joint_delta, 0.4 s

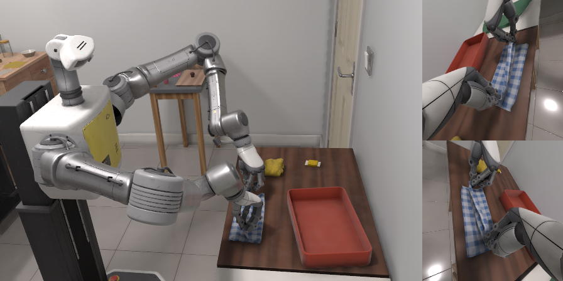R joints 89 53 -107 123 50 -42 63, 561 -67 835, -11 -11 -99, 70 70 -16, 0, tips 18 46 132, 28 50 134, 5 51 135, -11 52 131. L joints 94 62 -119 125 48 -31 61, 559 151 835, -11 11 -99, -70 70 15, 0, tips 19 -52 133, 29 -59 137, 6 -71 133, -11 -58 131. Torso joints 650. Base. Camera 670 -1062 1681, -17 86 -47, 99 15 -8

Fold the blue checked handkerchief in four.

R562474480386643576384500t501516493i493488494m500493496r500500500 L593440440383695598365500t502478489i491523490m500499500 B500500500
